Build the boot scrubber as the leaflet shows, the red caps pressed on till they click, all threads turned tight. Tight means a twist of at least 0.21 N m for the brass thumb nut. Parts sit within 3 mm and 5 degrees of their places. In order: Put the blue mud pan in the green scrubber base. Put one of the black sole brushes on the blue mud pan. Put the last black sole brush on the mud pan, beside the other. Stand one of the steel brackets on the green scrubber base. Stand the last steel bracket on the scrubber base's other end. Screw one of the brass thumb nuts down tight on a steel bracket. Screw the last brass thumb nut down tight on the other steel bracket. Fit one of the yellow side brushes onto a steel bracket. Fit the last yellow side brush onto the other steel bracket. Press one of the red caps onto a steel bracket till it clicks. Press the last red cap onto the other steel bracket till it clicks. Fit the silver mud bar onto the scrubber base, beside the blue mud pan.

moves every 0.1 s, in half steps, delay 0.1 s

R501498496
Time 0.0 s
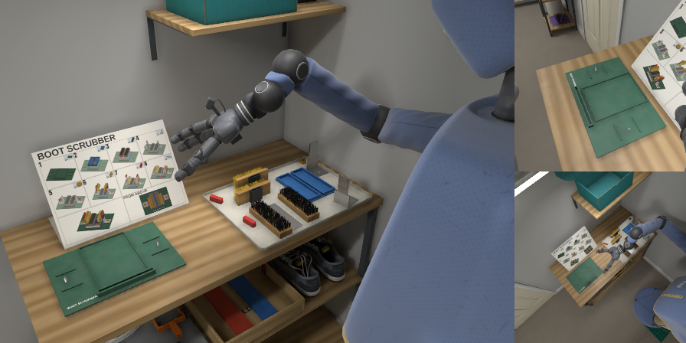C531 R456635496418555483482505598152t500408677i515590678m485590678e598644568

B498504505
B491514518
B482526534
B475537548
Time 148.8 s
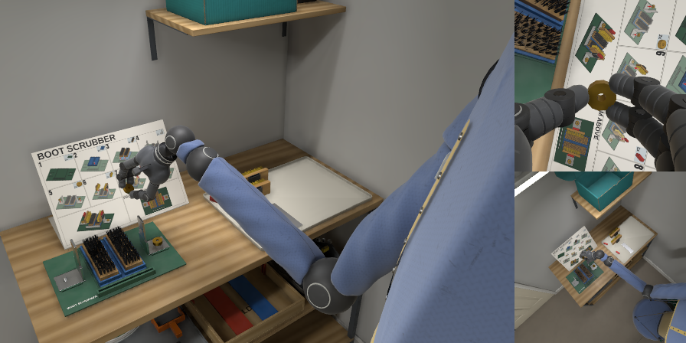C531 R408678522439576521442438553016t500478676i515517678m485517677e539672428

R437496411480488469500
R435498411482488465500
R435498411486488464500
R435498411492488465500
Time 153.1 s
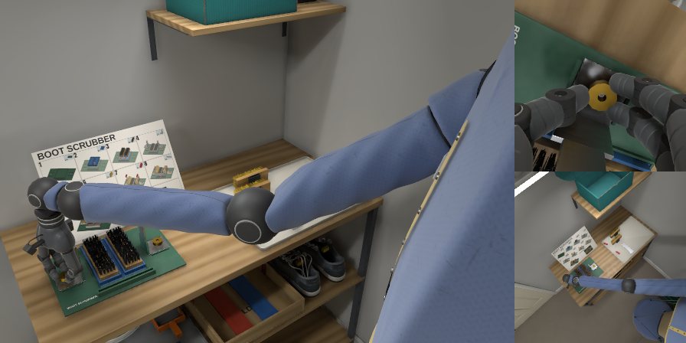C531 R374713475495600502419494558016t500479676i515518678m485517677e503638438

R502500498500526500500
R502500498500516500500
hold
hold
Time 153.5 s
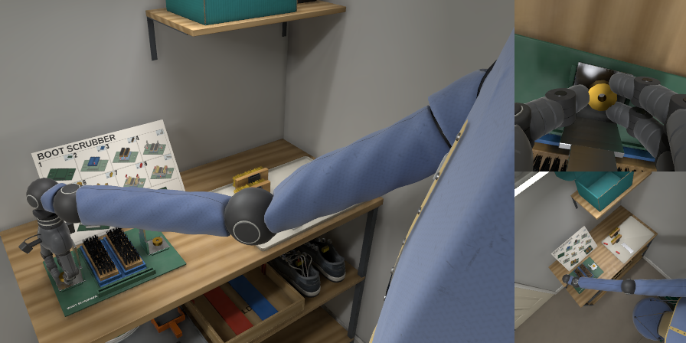C531 R374713475495600503429495570016t500479676i515518678m485517677e503637437

R499498510500500498500t500509497i500491498m500492498
R496496518499500496500t500503499i500497499m500497499
R487496508t500500499i500502500m500502500
R476496495t500501499i500505500m500505500
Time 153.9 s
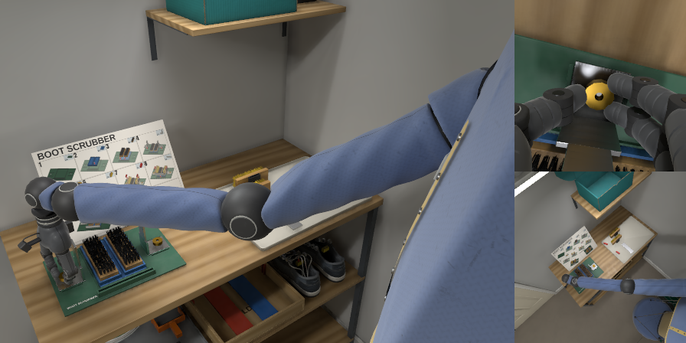C531 R373713476497600501428497570019t500474677i515515678m485514677e499631439

R469498494t500502499i500506501m500506501
R466496500502500500500t500502499i500506501m500506501
R487496492t500503498i500507500m500507500e474452511
R513494475t500505498m500506501e521538495
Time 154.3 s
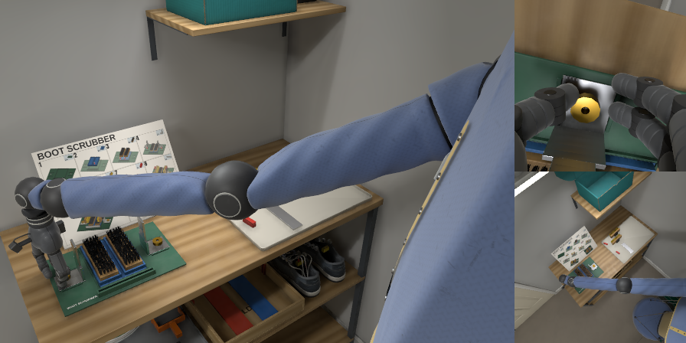C531 R367713475498600502429498570032t500467678i515522678m485521678e491618440

R533498466e540576483
R532494468t500502500e533558482
R526496487m500501500e517528496
R521500507t500500501
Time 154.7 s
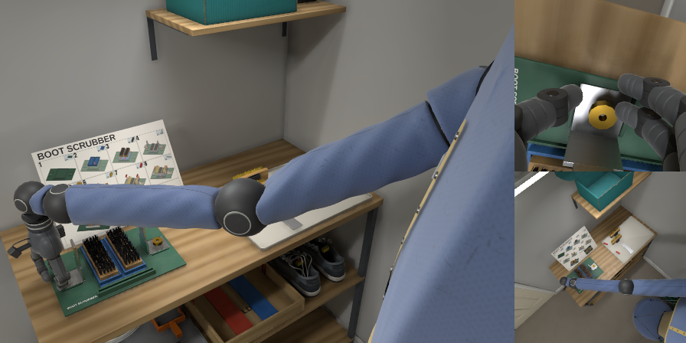C531 R371713469497600502428496570034t500472676i515526678m485532680e500634436

R522502515m500493498
R522500515m500491498
R508498529m500490498
R491496539m500489497
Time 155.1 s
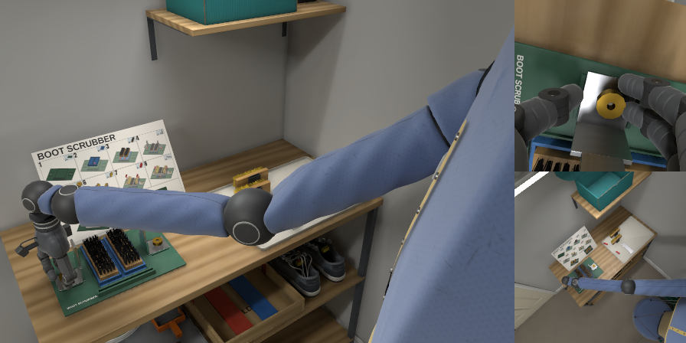C531 R375713472497600502428497570035t500472677i515526678m485531679e503636438

R479494520m500495499
R475498491m500501500
R467498488t500505499m500503501
R468496496t500506498m500503501
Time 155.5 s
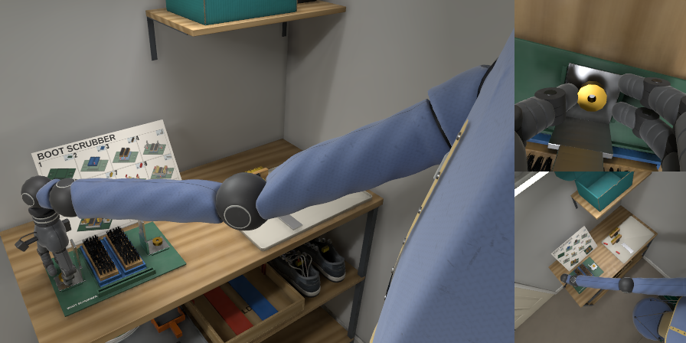C531 R370714475498600502428497570035t500467678i515526678m485524677e495624440

R490494487t500508498e481466506
R515496474t500509497e525548493
R533500464t500507498e540578483
R532494468t500501500
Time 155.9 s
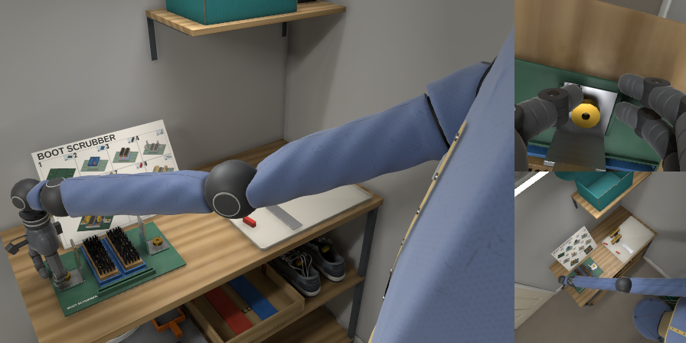C531 R369714472498600502429497570030t500474676i515526678m485526678e498630438

R526496489t500498501
R521500507t500497501
R523500513m500492498
R520500517m500491498
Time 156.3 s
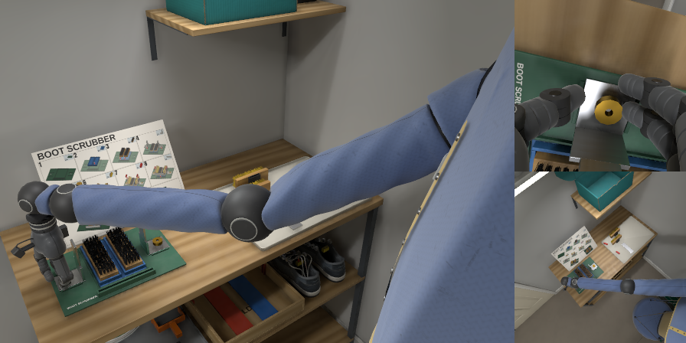C531 R373713471497600502428496570034t500473676i515526678m485533680e503637438

R506498533m500490497
R490496535m500490497
R476494511m500497499
R471498486t500501500m500502501
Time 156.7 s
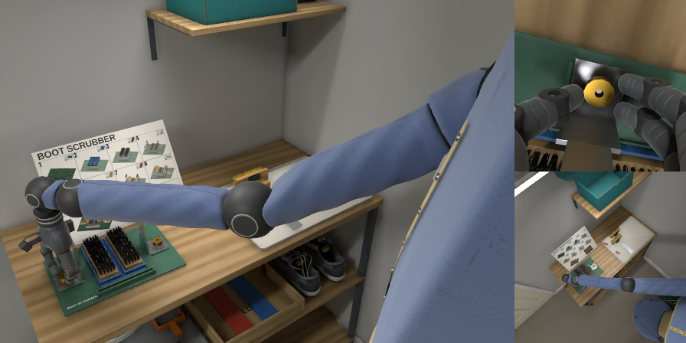C531 R373713477498600502428497570033t500469677i515527678m485523677e499631441

R465498490t500505499
R472498496t500506499m500503501
R496494483t500508499
R522496469t500509498
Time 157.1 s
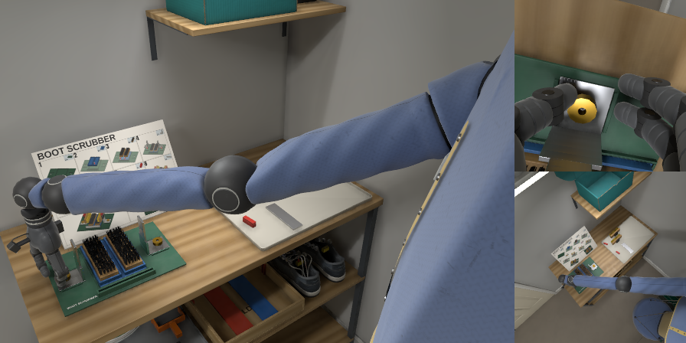C531 R366714475498600502429498570036t500468677i515527678m485526678e493620440

R535498460
R532496474t500499500
R523498497
R521500511m500494499
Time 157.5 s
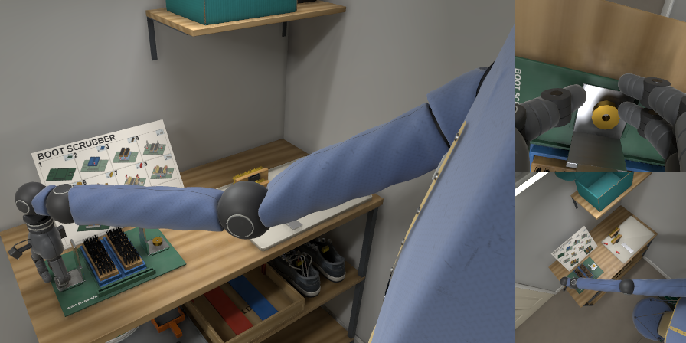C531 R372713470497600502428496570033t500474676i515527678m485533679e501635437

R525500511m500492498
R517500522m500491498
R499498538m500489498
R484496530m500491498
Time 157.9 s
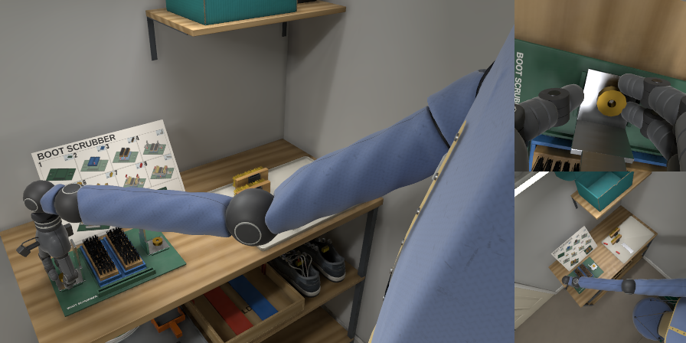C531 R375714474497600502428497570032t500473676i515527678m485527678e502635440

R476496499m500499500
R470496484m500503501
R465496494t500505499
R476496495t500506499
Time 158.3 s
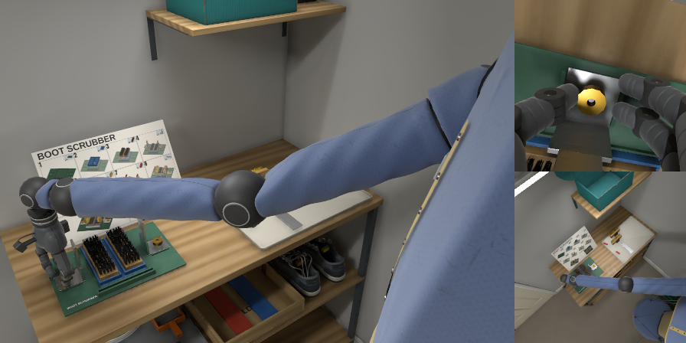C531 R369714475498600502428497570036t500467678i515527678m485525678e493621441

R504496480t500509498
R528498467t500508498
R535498460
R527494477t500499500
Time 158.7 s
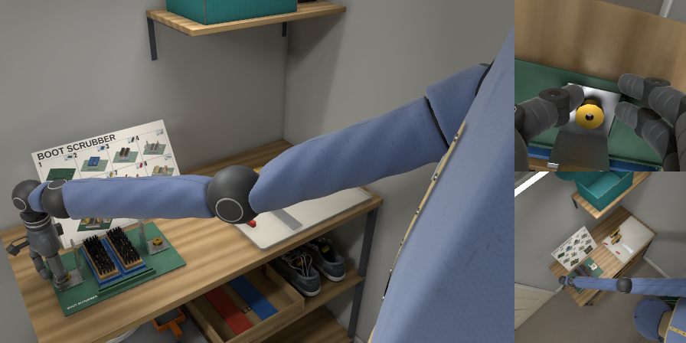C531 R370714471498600502429497570029t500474676i515527678m485526678e499632437

R522498501
R523500513t500497501
R525500513m500492498
R513500524m500491497
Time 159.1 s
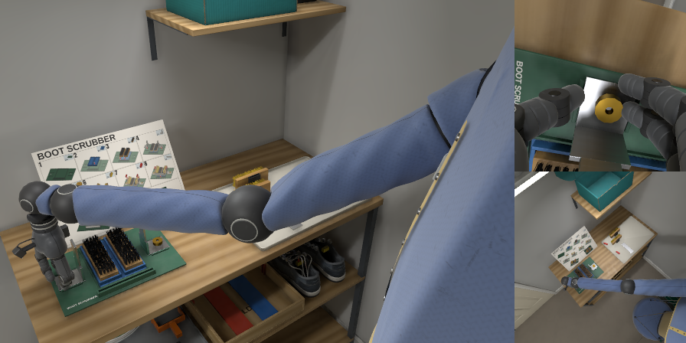C531 R374713471497600502428496570035t500473676i515527678m485533680e503638438

R495498540m500490497
R481494526m500493498
R476496495m500500501
R470496484t500504499m500502501
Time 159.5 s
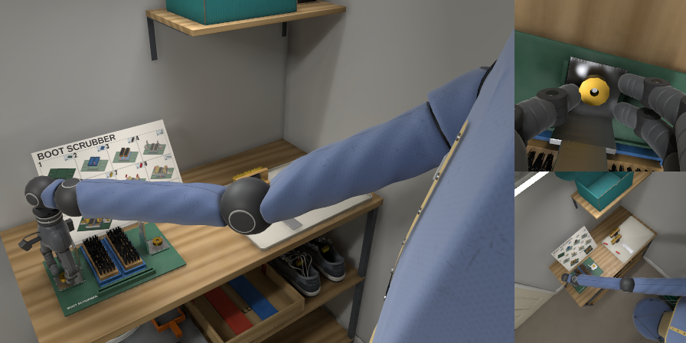C531 R372714477498600502428497570035t500468678i515527678m485523677e498629440

R466496496t500506499m500503501
R481494492
R507496479t500510498
R529500465t500509498
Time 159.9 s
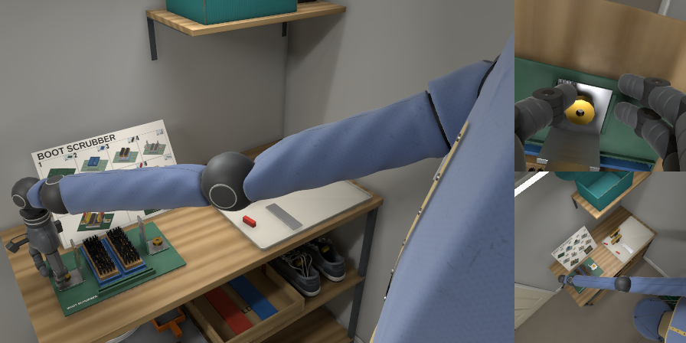C531 R367714474498600502429497570034t500470677i515527678m485526678e494622440

R533496462t500502499
R529494479t500498500
R522498503
R521500513m500493499
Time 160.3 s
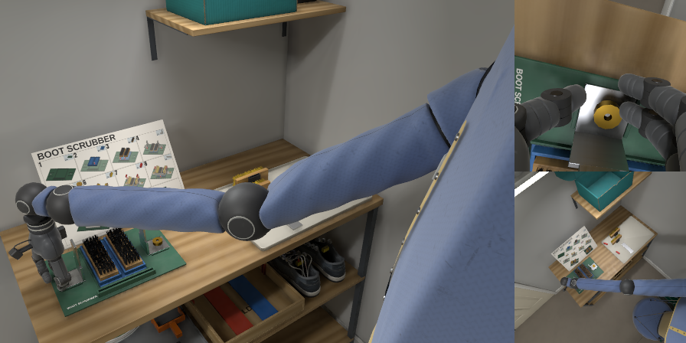C531 R372713470497600502428496570034t500474676i515527678m485533679e501635437

R523500513m500491498
R513500526m500490498
R495496540m500489498
R481494524
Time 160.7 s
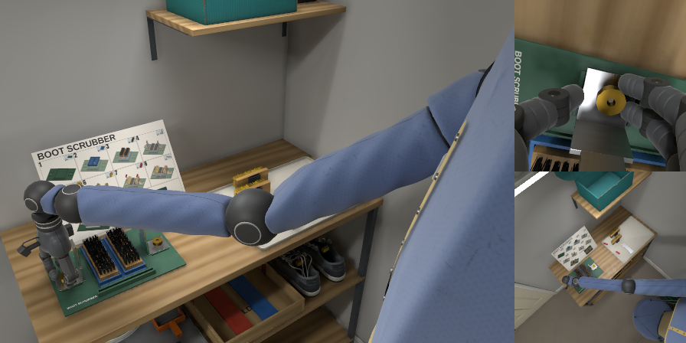C531 R374714475497600502428497570031t500473676i515527678m485526678e501634440

R475496493m500501500
R468498486
R464496495m500504500
R483496490t500507499m500502500
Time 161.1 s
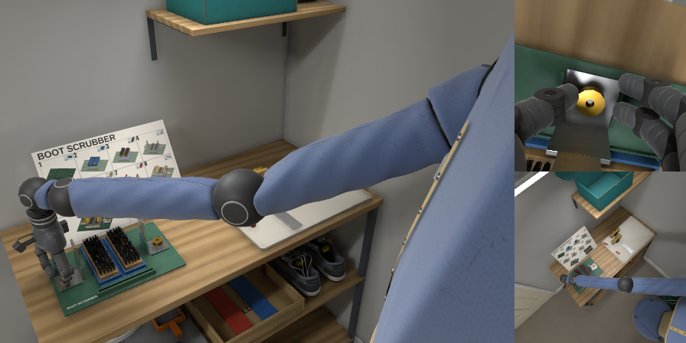C531 R368714475498600502428498570038t500466677i515527678m485525678e492619441

R511496477t500510498e516530498
R531500466t500508499e543576493
R535496464t500501500e539564491
R529496481t500498500e523534497
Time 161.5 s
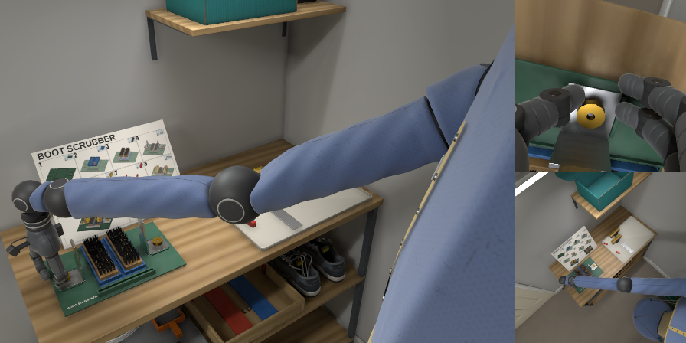C531 R370714471498600502429497570029t500475676i515527678m485526678e500632439

R522498505m500498500
R523500513t500498500m500493499
R525500509m500491499
R520500503m500490498
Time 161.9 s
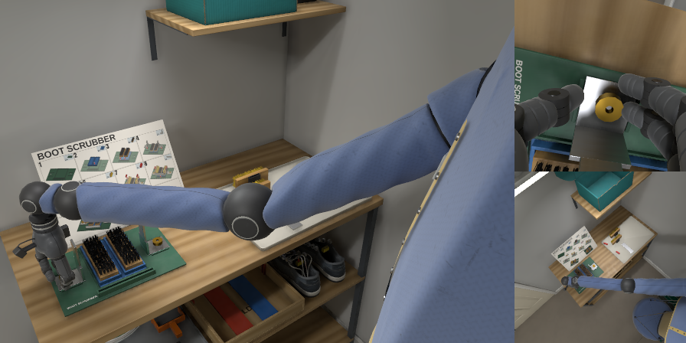C531 R374714471497600502428496570035t500472676i515527678m485533679e504638440

Rm500489498
Rm500488498
Rm500488497
Ri500498500m500487497
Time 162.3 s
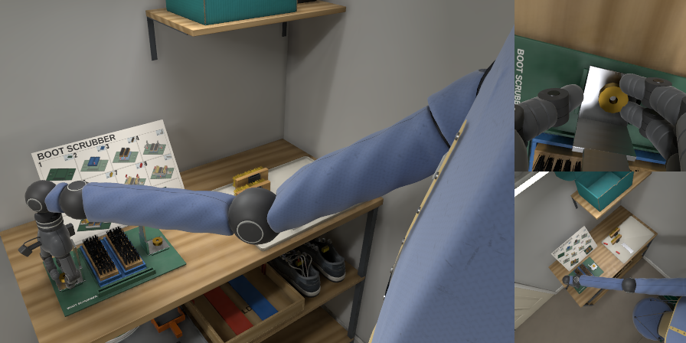C531 R375714472497600502428497570035t500472676i515528678m485531679e505638440

R502498498m500487497
R496498518m500486496
R486498532i500498499m500487496
R480496518m500493498
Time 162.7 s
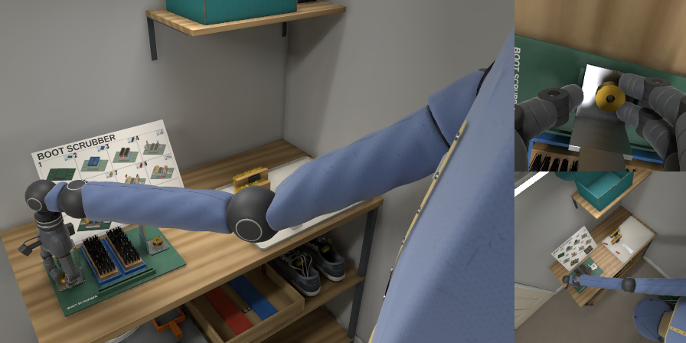C531 R374714475498600502428497570029t500472676i515526678m485521677e502634442

R475496493m500505502
R470498486i500501501m500508503
R465494494t500505500i500501501m500508502
R483494488t500507499
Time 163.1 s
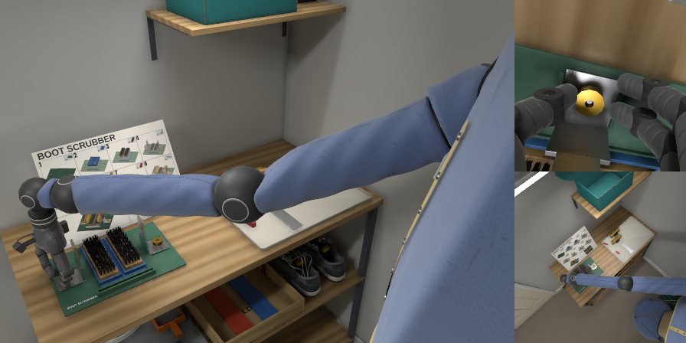C531 R368714475498600502429497570036t500466677i515526678m485523678e493619443

R513496473t500510499
R533500462t500508498e542578487
R533496466t500501500e533556494
R528496489t500498500
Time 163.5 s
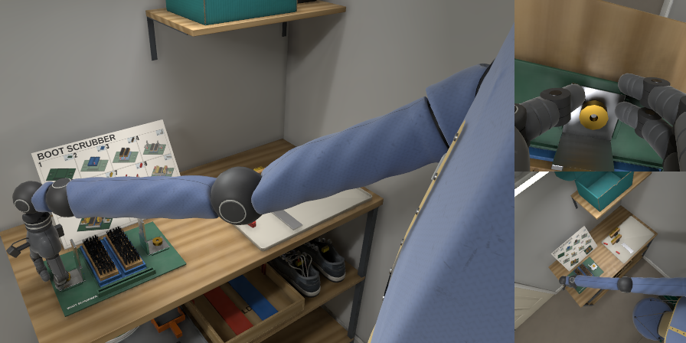C531 R370714470498600502429497570029t500475676i515527678m485527678e500632440

R521500507
R523500511t500498500m500493498
R520500515m500492498
R508500531m500490498
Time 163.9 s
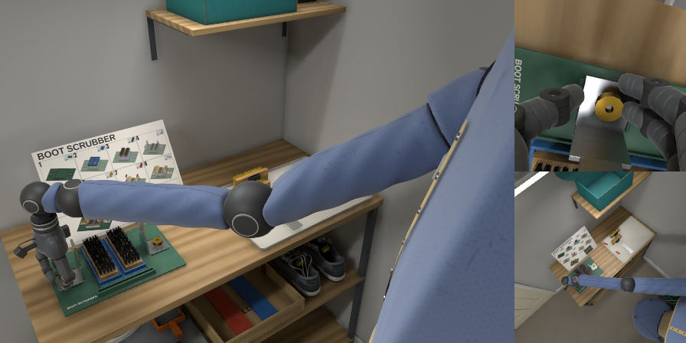C531 R374714472497600502428496570034t500473677i515526678m485532679e504637441

R491496537m500491498
R478494513m500497500
R473498489m500502501
R467498488t500505499m500503501
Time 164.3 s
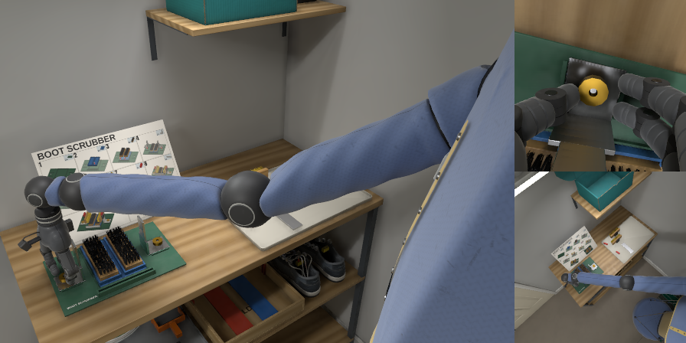C531 R372714476498600502428498570035t500468677i515526678m485524677e498627444

R468496496t500506499
R489496489t500509499
R515496476t500510498
R531498464t500508498
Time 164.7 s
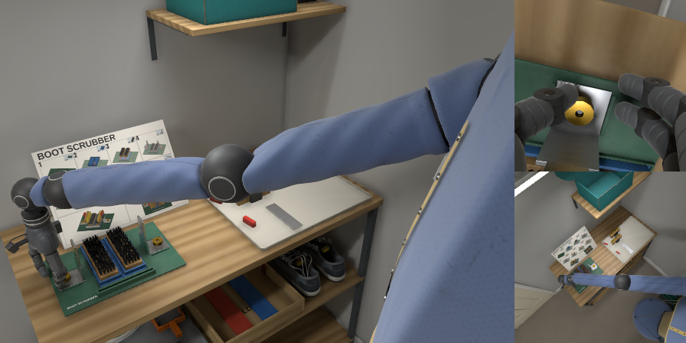C531 R367714474498600502429498570033t500471677i515526678m485526678e495623443

R531494466
R526496485t500498501
R522500505t500496501
R523500511m500493499
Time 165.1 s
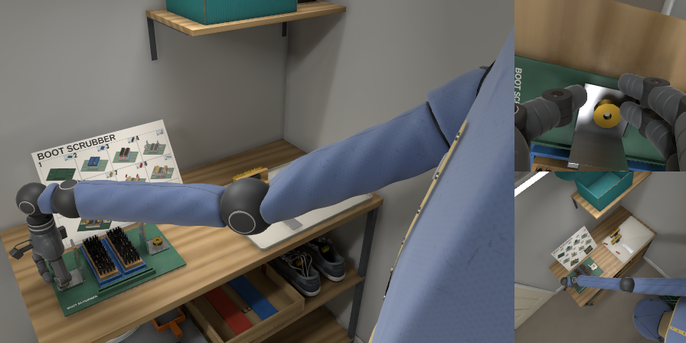C531 R372714470497600502428496570032t500475676i515526678m485533679e502634441

R523500513m500492498
R509500527m500491498
R491498537m500491498
R478494517m500496499
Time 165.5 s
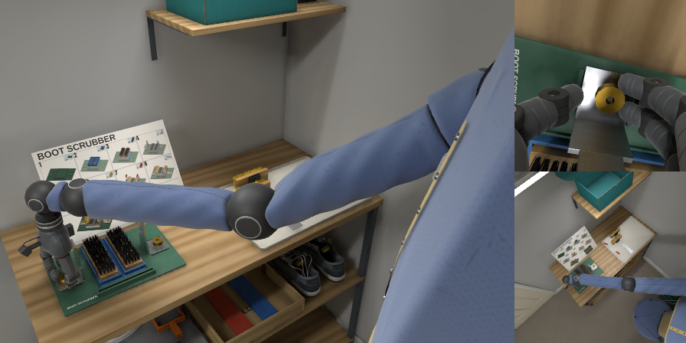C531 R374714475498600502428497570036t500468678i515527678m485526678e502633443

R472496495t500508498m500501500
R467496490t500513497
R466494498t500516497m500502501
R483494490t500521496
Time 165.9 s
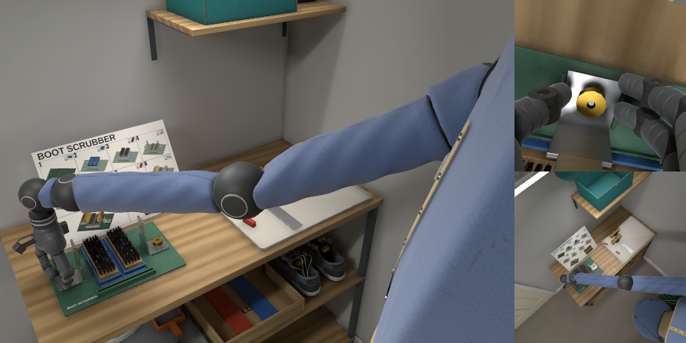C531 R369715475499600501428498570046t500457679i515527678m485525678e492617444

R507494477t500526495
R527500463t500515497
R531498466t500503499
R526496485t500494502
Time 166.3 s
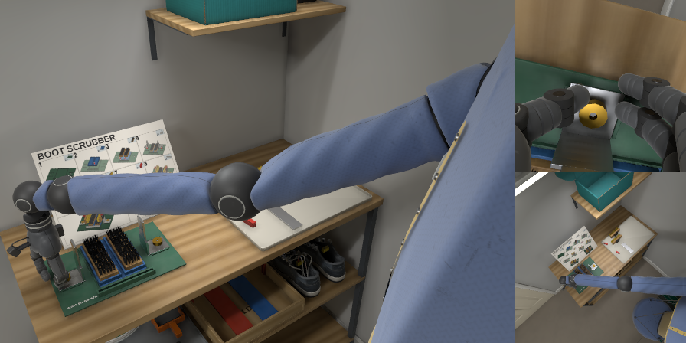C531 R370714470498600502429497570025t500479675i515527678m485526678e500632440

R522496505t500493502m500498499
R525500511m500494498
R520500515m500492498
R506498529m500491498e484468528
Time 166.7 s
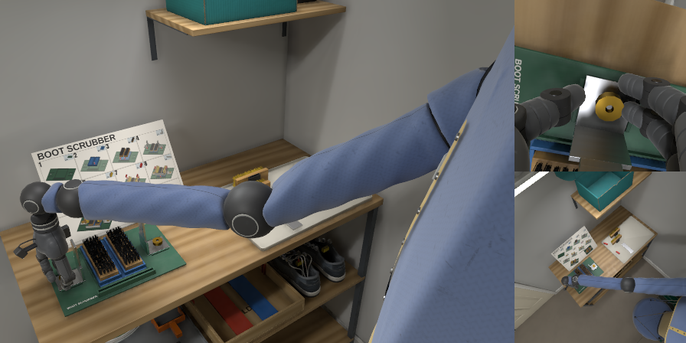C531 R374714472497600502428496570034t500473677i515527678m485532679e504637441

R490496535t500499500m500491498e465436534
R478494515m500496499e457430519
R473496493t500509498m500501500
R467496492t500513497m500503501
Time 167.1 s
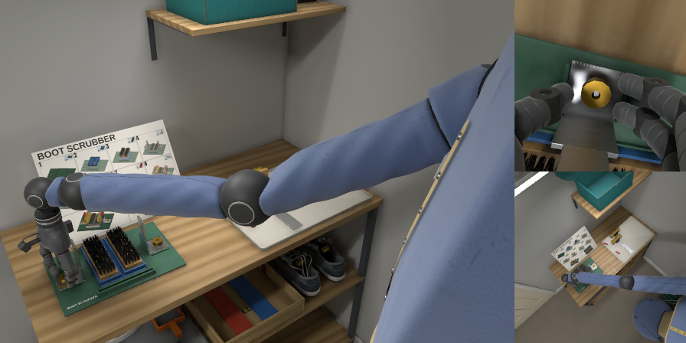C531 R372714476498600501429498570042t500461679i515527678m485524677e498627445

R466496500t500516497
R483496492t500521496
R505494478t500527495
R524502467t500517496
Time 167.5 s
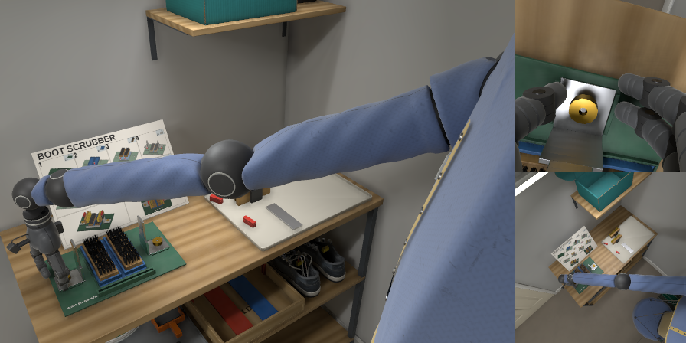C531 R367714474499600501429498570034t500470677i515527678m485526678e493620444

R529496463
R527496477t500496501
R522496499t500493502
R523498511t500493502m500495499
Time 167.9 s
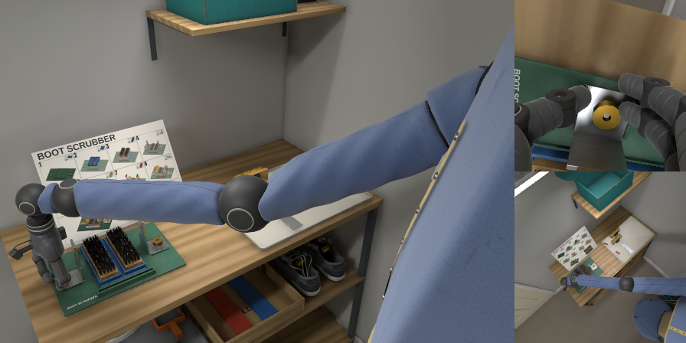C531 R372714470497600502428496570029t500478675i515527678m485532680e501634441

R523500511m500492498
R511498524m500491497
R495498538m500490497
R483496524
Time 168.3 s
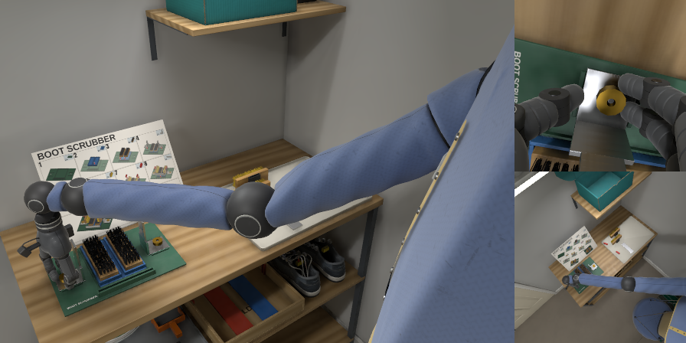C531 R374714475498600502428497570034t500470677i515527678m485527678e502633444

R476500497m500500501
R470498486m500502501
R467498494t500505499m500503501
R477498493t500507499
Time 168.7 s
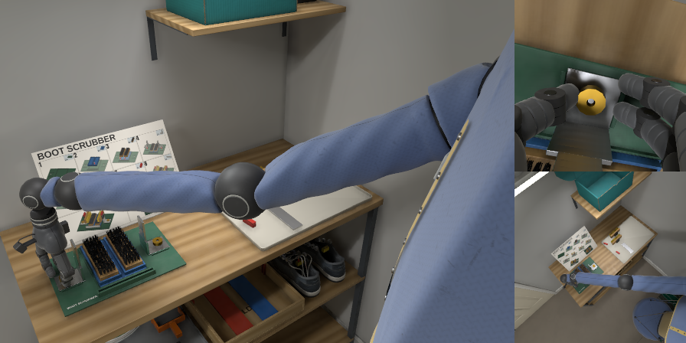C531 R369714475498600502428498570037t500466678i515527678m485525678e493618445

R503498478t500510498e502504498
R527498465t500509498
R537500460t500504499
R531496478t500499500
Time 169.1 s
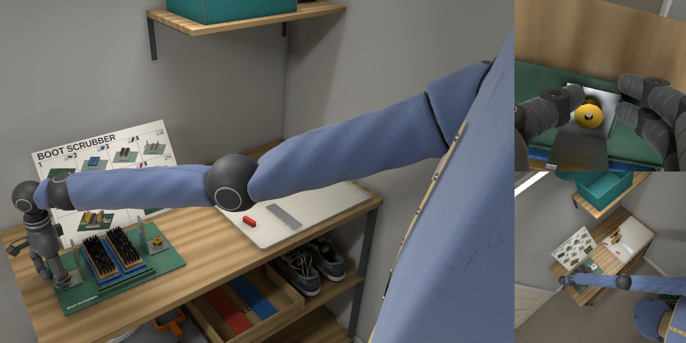C531 R370715471498600502429497570028t500476676i515527678m485526678e499630443

R522496499t500495501
R521500509m500494499
R523500511m500492499
R511498526m500490498
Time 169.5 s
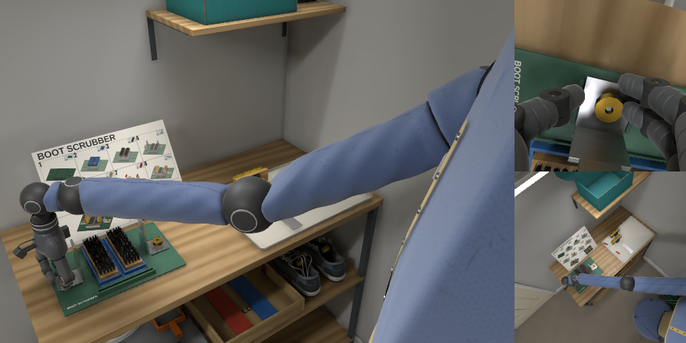C531 R374714471497600502428496570035t500473676i515527678m485533679e503635443

R495498540m500490498
R481496522
R474496497t500508499m500501500
R467496488t500513498
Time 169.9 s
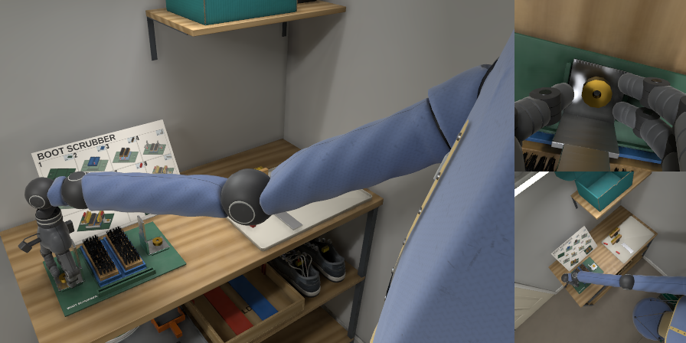C531 R372714476498600501429498570042t500461678i515527678m485523678e498626446

R464496495502500502500t500516497m500503500
R476496495t500519496
R499496480t500514496i500497499m500498500e502504502
R520498468t500518495i500493498m500494499e534566502
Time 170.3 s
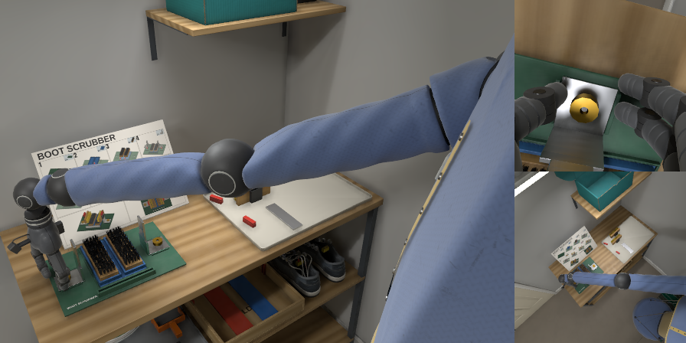C531 R368714474499600501429499570046t500458679i515526678m485526678e492616446

R531498466t500519495i500489497m500490498e541574497
R529496479t500513496m500491497e526546499
R524496499t500499502i500506501m500501500e513518508
R525498507e511512509
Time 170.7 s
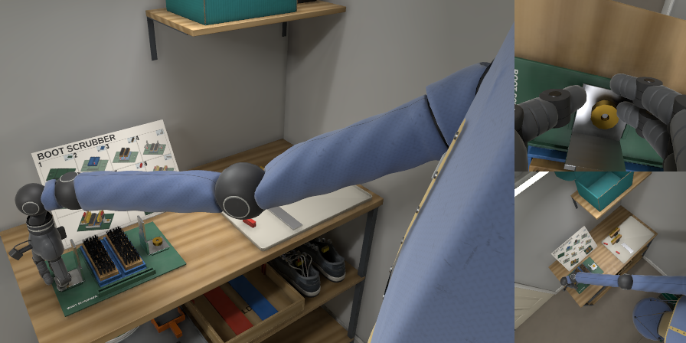C531 R372714470497600502428496570023t500478673i515517676m485529679e499629446

R528498505i500509502e512516503
R520500501m500494499
Rm500492498
Rm500491498
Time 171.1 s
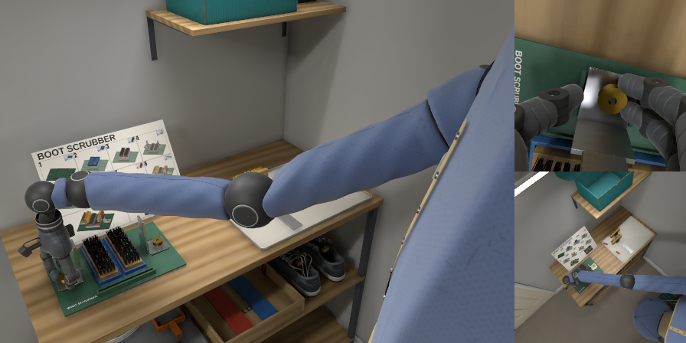C531 R375714472497600502429497570035t500472677i515527678m485532679e503633446

Ri500499500m500491498
R505498493m500490498
R505498495m500490497
R496498516i500498500m500489497
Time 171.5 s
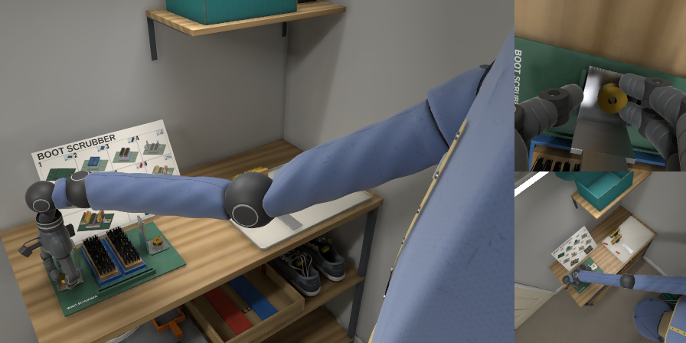C531 R375714472497600502429497570035t500472677i515528678m485531679e503633446

R488498535m500489497
R481494520m500495499
R476496497t500508498m500503501
R469498488t500513498i500501500m500506502
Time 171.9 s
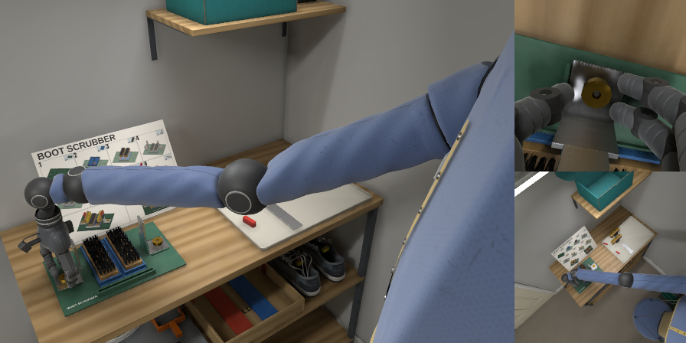C531 R372714476498600501429498570039t500461679i515526678m485521676e496622449

R464496495502500502500t500516497e439390488
R472496500t500519496e448400483
R491496489t500525495e491482495
R511496477t500530493
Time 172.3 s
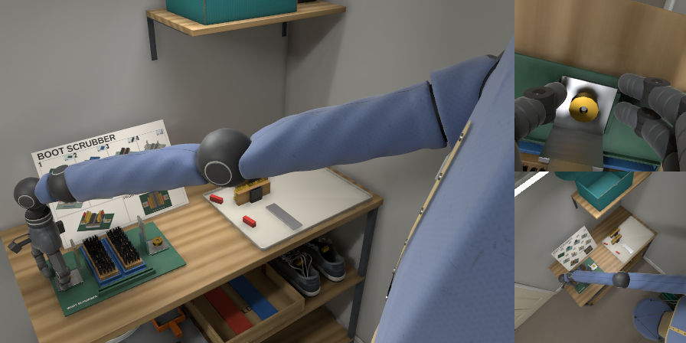C531 R367714474500600500429500570048t500456679i515527678m485526678e488607447

R524502473
R526500467t500507498
R527496475t500497501
R523496495t500491503
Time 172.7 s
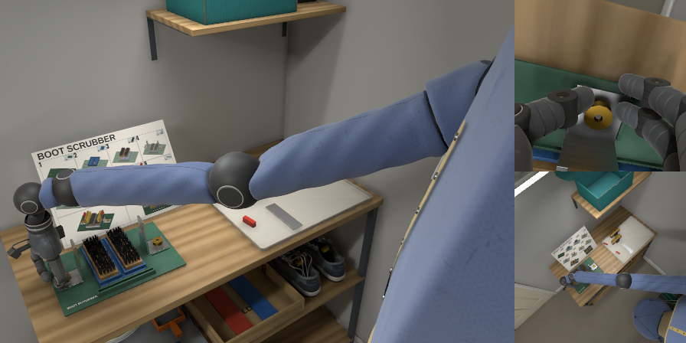C531 R370715470498600502429497570022t500483673i515527678m485528678e498627446

R523498509t500491503
R525498509t500493502m500493498
R518498516m500492498
R500498534m500491498
